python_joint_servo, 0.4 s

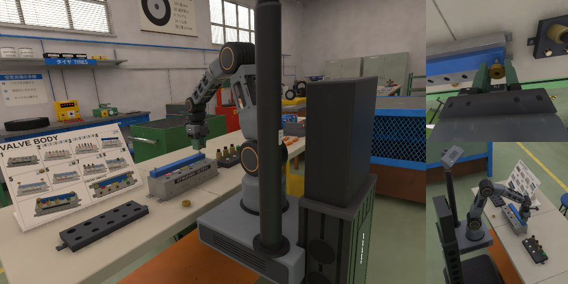R joints 14 12 112 0 56 -15, 451 -95 985, 1 0 -100, 2 -100 0, 29. Torso joints 465. Base. Camera -321 617 1262, 67 -70 -24, -73 -68 -7
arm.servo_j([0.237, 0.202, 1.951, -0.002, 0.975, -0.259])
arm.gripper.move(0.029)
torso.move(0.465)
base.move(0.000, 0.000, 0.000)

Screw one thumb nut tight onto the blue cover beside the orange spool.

arm.servo_j([0.235, 0.229, 1.964, -0.003, 0.936, -0.248])
arm.gripper.move(0.001)
